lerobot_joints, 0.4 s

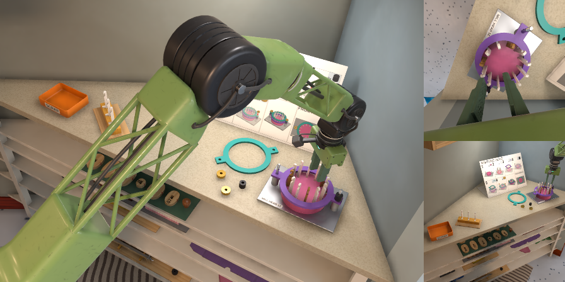R joints 13 46 83 0 51 20, 947 -204 133, -1 0 -100, 54 84 0, 34. Torso joints 618. Camera 143 -464 1004, 56 45 -70, 66 -75 5
{"j1.pos": 13.0, "j2.pos": 45.6, "j3.pos": 83.4, "j4.pos": 0.0, "j5.pos": 51.4, "j6.pos": 19.9, "grip.pos": 32, "t1.pos": 618.3}

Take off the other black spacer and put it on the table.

{"j1.pos": 16.5, "j2.pos": 49.9, "j3.pos": 75.9, "j4.pos": 0.0, "j5.pos": 54.1, "j6.pos": 16.4, "grip.pos": 32, "t1.pos": 618.3}
